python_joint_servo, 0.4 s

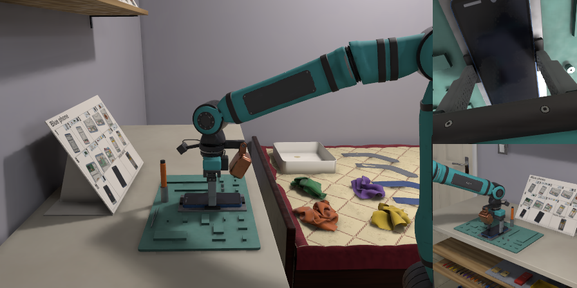R joints 14 2 111 0 67 161, 633 -143 836, 1 1 -100, 9 -100 0, 79. Base. Camera 538 821 1274, 8 -95 -29, -100 -8 -1
arm.servo_j([0.248, 0.031, 1.938, 0.007, 1.165, 2.801])
arm.gripper.move(0.079)
base.move(0.000, 0.000, 0.000)

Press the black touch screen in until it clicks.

arm.servo_j([0.249, 0.029, 1.933, 0.007, 1.172, 2.800])
